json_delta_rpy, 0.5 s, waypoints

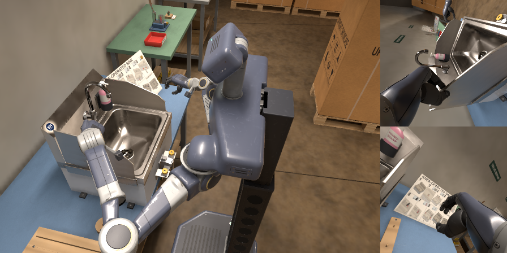R 377 -482 999, 53 -20 -82, 77 -28 57, 30, tips 15 24 124, 24 69 125, 7 69 125, -10 40 66, -21 39 59. L 529 100 1151, 62 -8 -78, 0 99 -11, 0, tips 17 -38 124, 17 -49 125, 7 -45 63, -10 -43 56, -22 -42 51. Base. Camera 14 732 1927, 15 -71 -69, -98 -22 2

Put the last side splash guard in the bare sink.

{"right": {"position": {"x": -0.2, "y": -0.2, "z": 0.1}, "thumb": {"thumb_x": -0.3, "thumb_y": -0.3, "thumb_z": -0.4}, "index": {"index_x": 0.0, "index_y": 0.1, "index_z": 0.0}, "middle": {"middle_x": 0.0, "middle_y": 0.1, "middle_z": 0.0}, "ring": {"ring_x": 0.0, "ring_y": 0.0, "ring_z": -0.8}, "little": {"little_x": -0.6, "little_y": 0.1, "little_z": -0.4}}, "left": {"position": {"x": -6.2, "y": 0.3, "z": -2.2}, "thumb": {"thumb_x": 8.0, "thumb_y": -40.0, "thumb_z": -24.0}, "index": {"index_x": 8.3, "index_y": 33.5, "index_z": -20.5}, "middle": {"middle_x": 0.0, "middle_y": 0.2, "middle_z": 0.1}, "ring": {"ring_x": -0.2, "ring_y": -0.3, "ring_z": -0.2}, "little": {"little_x": 0.4, "little_y": 0.0, "little_z": 0.0}}}
